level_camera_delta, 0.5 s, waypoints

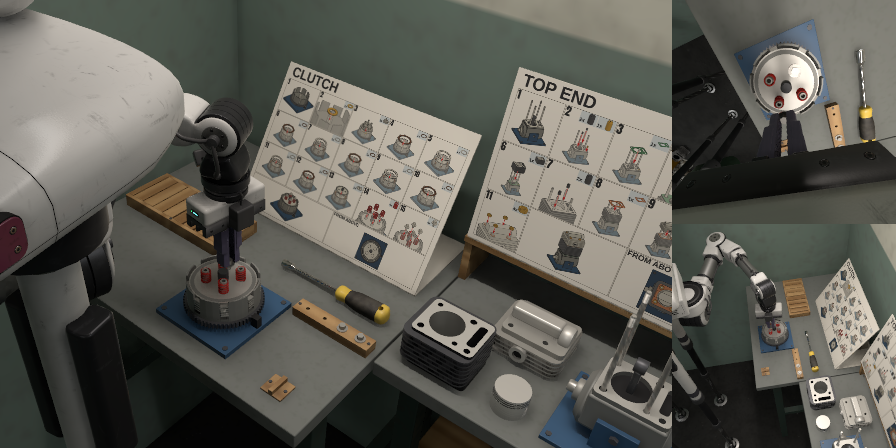R -122 702 856, 0 100 0, 70 0 71, 9. Base. Camera 1643, 4 59 80, 100 -6 0

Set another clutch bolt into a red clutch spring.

R490521500500482500491 B500500500
